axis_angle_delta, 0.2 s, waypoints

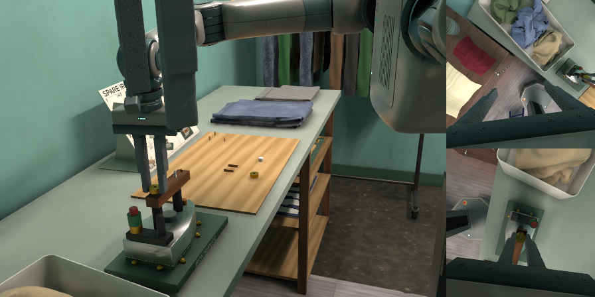R 576 67 179, 0 -1 -100, 99 -14 0, 24. L 443 480 471, 0 0 -100, 50 -86 0, 128. Base. Camera 338 871 565, 11 -93 -35, -99 -10 -4

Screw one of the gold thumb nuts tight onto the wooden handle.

right position: 0.2 0.2 0.0; rotation: 0.04 -0.01 -1.00 16.0; gripper: 1.9
left position: 0.1 0.0 0.0
base: 0.0 0.0 0.0
